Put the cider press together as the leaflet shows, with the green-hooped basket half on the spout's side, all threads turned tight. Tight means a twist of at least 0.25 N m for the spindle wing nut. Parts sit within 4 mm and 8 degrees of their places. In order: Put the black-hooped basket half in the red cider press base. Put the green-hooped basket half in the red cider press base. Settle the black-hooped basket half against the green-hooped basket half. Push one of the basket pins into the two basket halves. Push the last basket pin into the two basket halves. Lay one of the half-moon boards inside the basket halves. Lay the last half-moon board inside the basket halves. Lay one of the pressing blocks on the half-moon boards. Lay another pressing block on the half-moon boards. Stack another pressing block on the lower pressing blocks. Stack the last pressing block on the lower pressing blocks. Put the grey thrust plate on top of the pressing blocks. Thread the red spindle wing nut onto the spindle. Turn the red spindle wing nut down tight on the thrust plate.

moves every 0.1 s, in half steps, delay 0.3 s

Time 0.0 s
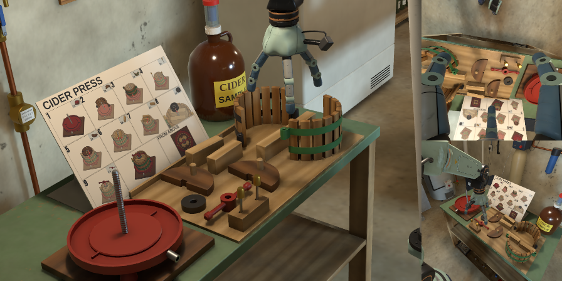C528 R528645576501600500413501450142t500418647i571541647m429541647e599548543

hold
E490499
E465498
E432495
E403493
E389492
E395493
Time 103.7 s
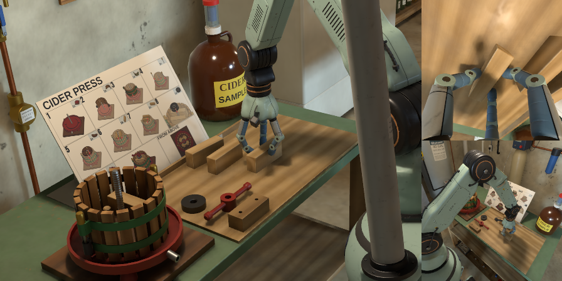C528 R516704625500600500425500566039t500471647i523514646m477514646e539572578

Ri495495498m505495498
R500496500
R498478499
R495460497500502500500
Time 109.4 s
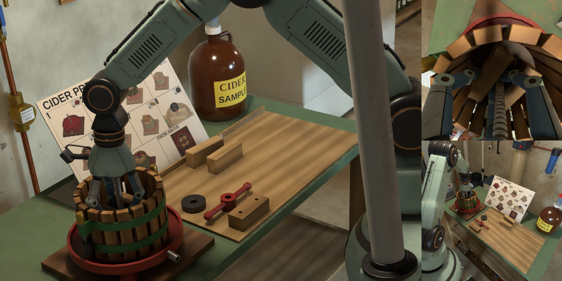C528 R436685535494599492562511578037t500469647i519514645m481514645e511572535

hold
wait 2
R500478500
R500456500
R500444500i501501500m499501500
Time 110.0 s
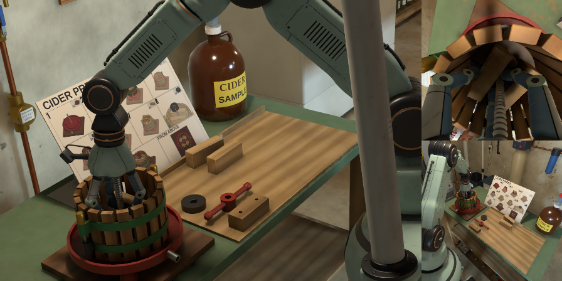C528 R436685535494599492562511578042t500467647i522515645m478515645e511572535

R500438500t500501500i504501501m497501501
R500424500m496501501
R502410504t500497500i508502501m492502501
R512406518501496498500t500496500
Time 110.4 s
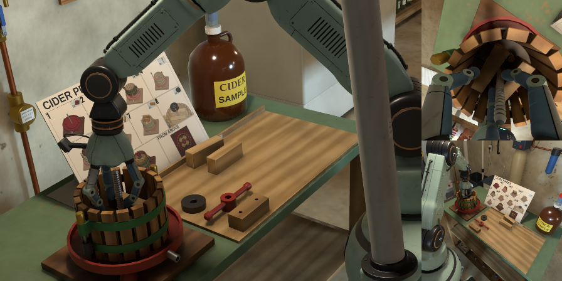C528 R436675535493599492562511578042t500468647i522516645m478516645e515568535

R523412536501494498500
R539446559503490500500
R549486579503486500500
R556518587504486498500
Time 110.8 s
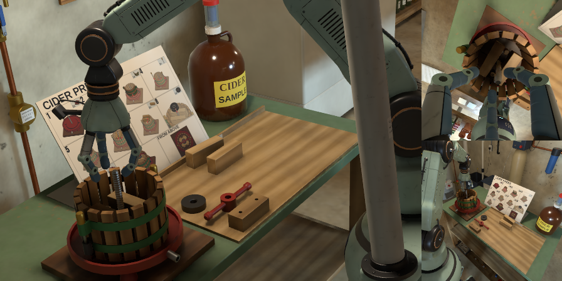C528 R437658537493599492561510578051t500466647i528517646m472517646e521563535

R555538585504486498500
R553546584504486498500
R553546584504486498500
R553544581504486498500
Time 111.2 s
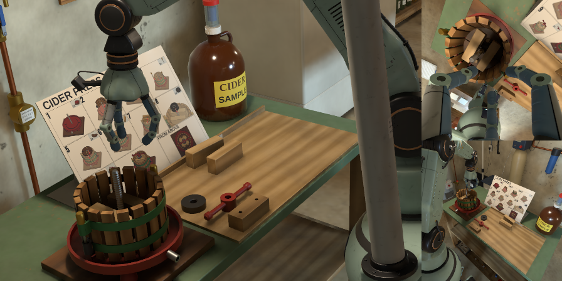C528 R447653552494600493554509584055t500464647i530518646m470518646e529559539

R554546583504486498500
R556548584504486498500
R553548584506486499500
R553546584506486499500
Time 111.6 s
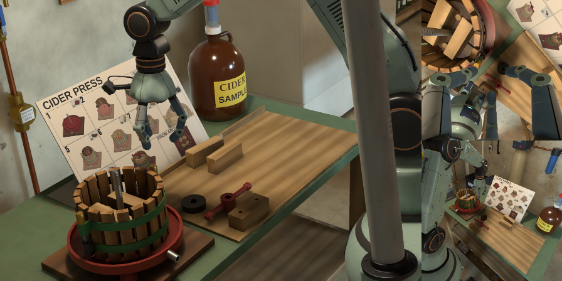C528 R459663570496600495545507589055t500464647i530518646m469518646e532559545

R553544581504486498500
R556548584504486498500
R554546583504488498500
R554546583504488498500
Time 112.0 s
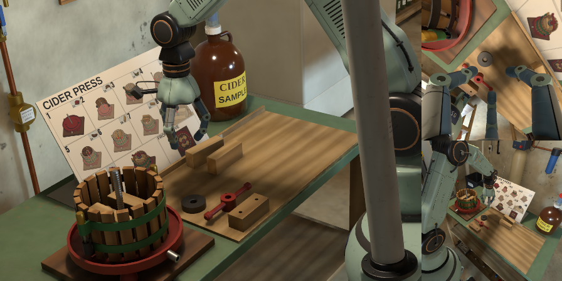C528 R472675591497600497534504594055t500464647i530518646m469518646e532562555

R554548583504486498500
R552548579504486498500
R547546572503488500500
R535540554503492500500
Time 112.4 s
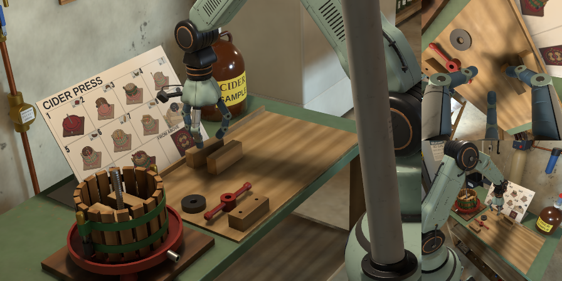C528 R483684607499600498525503597055t500464647i530518646m469518646e532566562

R521530532503494500500
R508516513
R502506504
hold
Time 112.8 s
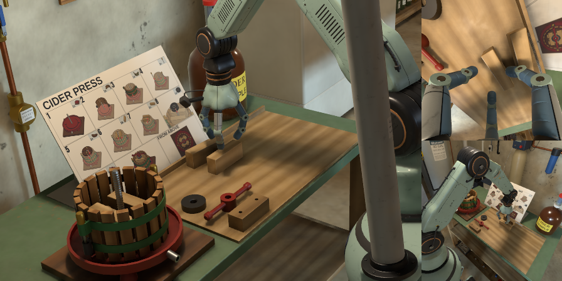C528 R493693622499600499517501599055t500464647i530518646m469518646e532572572

hold
R500516500
R500534500500498500500t500503500i498498500m503498500
R500538500t500504499i496498499
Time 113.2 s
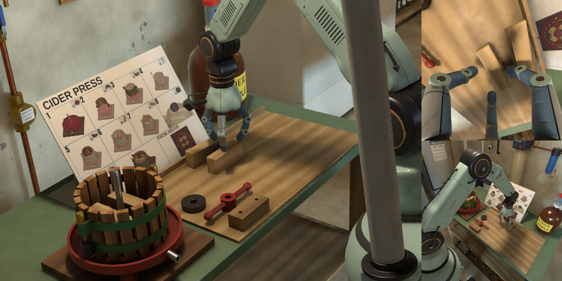C528 R494695623500600500515501599055t500464647i530518646m469518646e532573574

R499532502t500503500i498499500
R500516500t500503499i497498499m503498499
Rt500499501i501500501m499500501
R500500500t500503499i496498499m504498499
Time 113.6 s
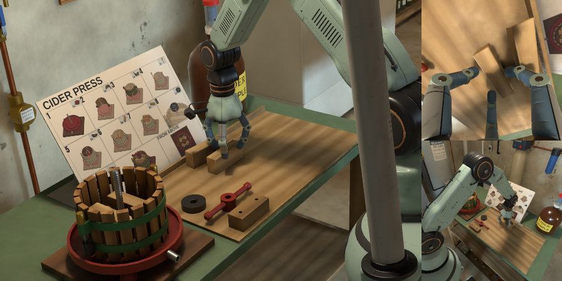C528 R494702624500600499514501599050t500467646i528516646m472516646e530576576

Rt500504501i497498501m503498501
Rt500505500
Rt500504501i502501501m503498501
Rt500501500i499500500m501500500
Rt500503499i494497498m505498498
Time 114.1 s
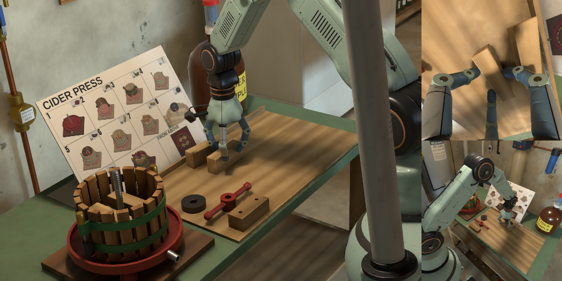C528 R494703624500600499514501599044t500470646i526515646m474515646e530578577

Rt500504498i492495497m506497497
Ri494496498m505498498
Ri494496498
Rt500504499i492496498m505499499
Rt500504498i491495497
Rt500505498i490494496m506498498
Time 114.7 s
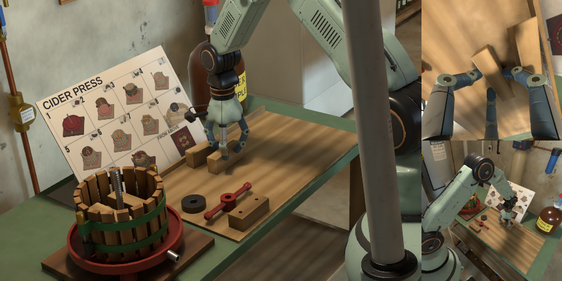C528 R494703624500600500514501599037t500475646i525515646m478511645e530578577

R500496500
R500480500m506499498
R498460499
R491440496m506500498
R478428489
R458422480m506501498
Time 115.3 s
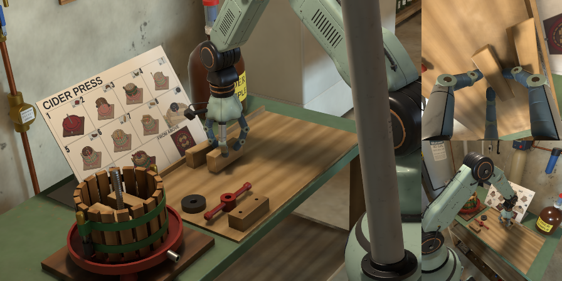C528 R494700624500600500514500599036t500475645i525515646m478510645e530577576

R440426470
R429436462
R424444456
R424452448
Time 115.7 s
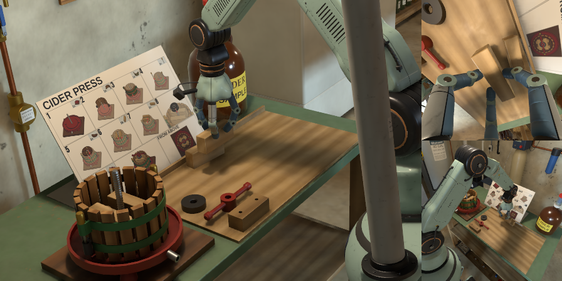C528 R487685621500600500515500599036t500475645i525514646m479511645e532570570

R423456443500500503500
R425458440
R430456436i491493496m506502499
R434456434
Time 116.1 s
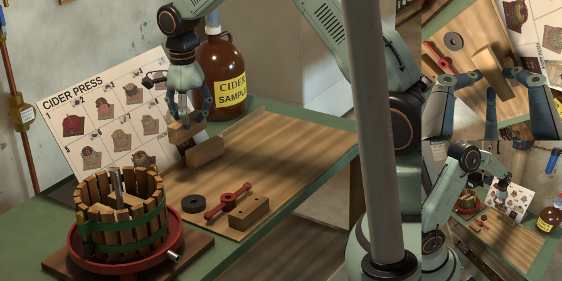C528 R471673610500600500515500599036t500475645i525515646m479511645e529568563

R436456430499498502500
R441456424i490495497m505497498
R448458421
R451456416
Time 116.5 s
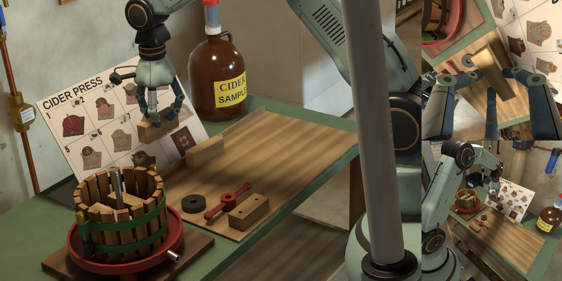C528 R456664596499600501515499599036t500475645i526514646m479512645e525567556

R455460414m506499498
R460468411499500502500m506500498
R462478405
R471496403i491494497
